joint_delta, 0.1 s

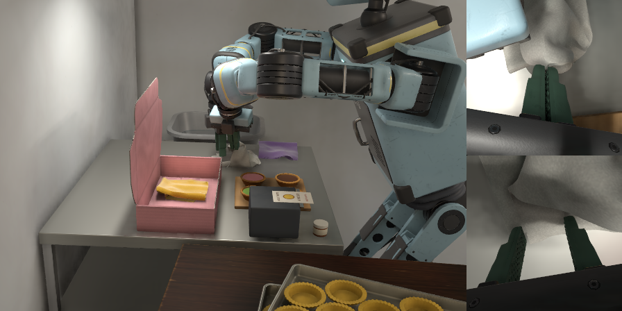R joints 118 19 -109 90 96 -75 -125, 502 -78 31, -4 -3 -100, -24 97 -2, 42. L joints 123 24 -109 99 111 -54 -40, 460 8 78, -11 -39 -92, -96 28 0, 2. Torso joints 432. Base. Camera 458 1451 580, 0 -94 -35, -100 -1 3

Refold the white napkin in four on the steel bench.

R493498496503484511504500 L500500500500500501501498
